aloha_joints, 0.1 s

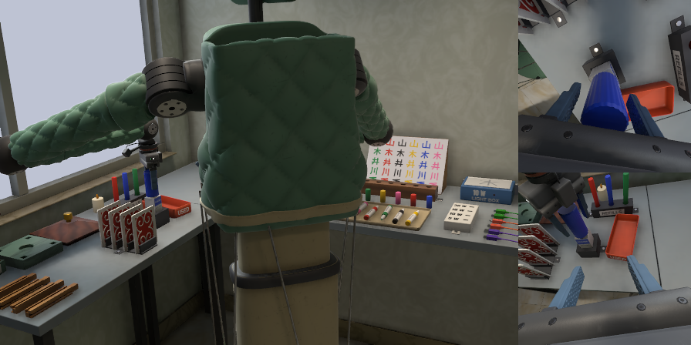R joints 54 36 -80 131 34 -56 -145, 569 103 231, 37 66 -65, 87 -49 0, 66. L joints 47 61 -64 124 67 -90 -21, 597 294 159, 0 0 -100, 98 18 0, 70. Torso joints 873. Base. Camera -1462 374 771, 93 -22 -28, -24 -97 -5
[0.828, 1.062, -1.123, 2.160, 1.162, -1.577, -0.373, 0.63, 0.948, 0.632, -1.391, 2.283, 0.598, -0.986, -2.533, 0.60, 0.873, 0.000, 0.000, 0.000]

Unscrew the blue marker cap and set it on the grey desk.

[0.861, 1.069, -1.164, 2.161, 1.170, -1.559, -0.842, 0.63, 0.948, 0.631, -1.391, 2.284, 0.598, -0.986, -2.533, 0.60, 0.874, 0.000, 0.000, 0.000]
